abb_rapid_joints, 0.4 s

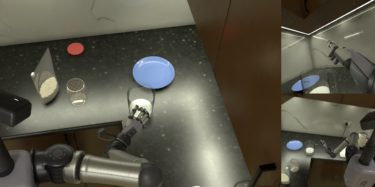R joints 77 113 51 134 -55 84 9, 340 -440 169, 97 -19 -18, -7 -85 52, 0, tips 54 80 67, 20 67 88, 4 71 93, -11 66 89. Torso joints 822. Camera -543 -299 1490, 59 -11 -80, -17 -99 1
MoveAbsJ [76.6,113.0,50.9,133.5,-54.7,84.3,9.0], vmax, fine, tool0;
g_MoveTo 0.0;
Set_thumb [53.7,80.1,67.2];
Set_index [19.6,67.4,88.2];
Set_middle [4.0,70.8,93.0];
Set_ring [-11.3,65.6,88.8];
Set_torso [821.9];

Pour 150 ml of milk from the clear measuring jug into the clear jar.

MoveAbsJ [84.6,105.8,41.6,128.4,-44.8,98.4,25.5], vmax, fine, tool0;
Set_thumb [54.2,80.6,66.4];
Set_index [19.6,67.3,88.2];
Set_middle [4.0,70.6,92.8];
Set_ring [-11.6,65.5,89.2];
